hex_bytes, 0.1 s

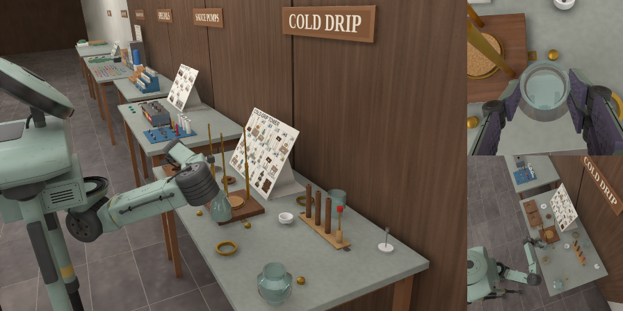R -109 686 1314, 53 83 17, 32 0 -95, 51. Base. Camera 854, -3 38 93, 100 7 0

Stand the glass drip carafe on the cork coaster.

7BE6E57C78187F27EBA52800800800
